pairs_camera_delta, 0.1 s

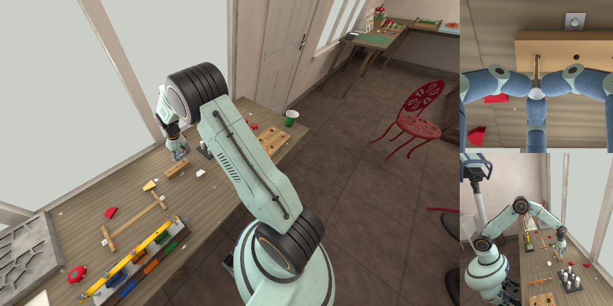R -256 17 813, -1 63 78, -96 21 -18, 9, tips 0 -13 132, 11 6 132, -10 6 132. Base. Camera 725, 0 -63 -78

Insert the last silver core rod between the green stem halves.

position x=+0 y=-6 z=-7 grip=-9 thumb thumb_x=+0 thumb_y=+4 thumb_z=-2 index index_x=-6 index_y=-3 index_z=-4 middle middle_x=+6 middle_y=-3 middle_z=-4 | base forward=+0 left=+0 turn_left=+0.0
